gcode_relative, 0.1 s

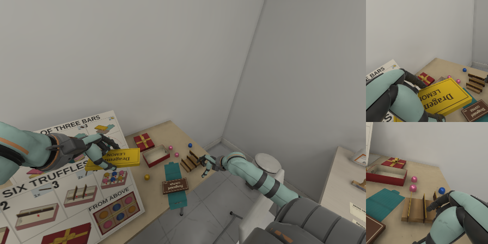R 370 -353 67, 18 47 -87, 94 -35 0, 47, tips 12 -2 105, 13 80 106, 5 36 62. L 391 -22 335, -17 -44 -88, -95 31 3, 33, tips 13 -11 105, 13 -77 106, 5 -38 53. Base. Camera 119 -51 616, 67 -47 -58, -54 -84 5

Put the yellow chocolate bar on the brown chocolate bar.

T1 G91 G1 X0.0 Y0.0 Z0.0 A0.0 B0.0 C0.0 S47.3
T2 G91 G1 X-4.2 Y-16.4 Z-16.7 A-0.1 B0.5 C-1.0 S18.3
